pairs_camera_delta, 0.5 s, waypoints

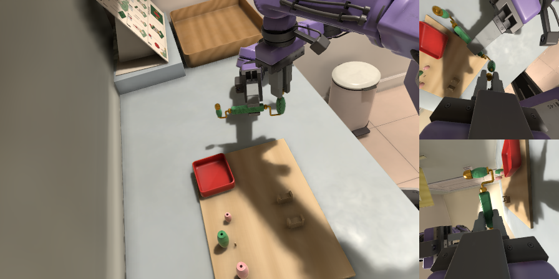R 109 -80 747, -6 74 -67, 18 67 72, 19. L 161 -116 688, 18 69 70, 79 -52 31, 14. Base. Camera 604, -18 -68 -71

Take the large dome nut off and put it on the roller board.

R: position x=+0 y=+0 z=-1 grip=-19 | L: position x=+1 y=+132 z=+5 rotation rx=+1.2 ry=+2.5 rz=+2.1 grip=-14 | base forward=+0 left=+0 turn_left=+0.0
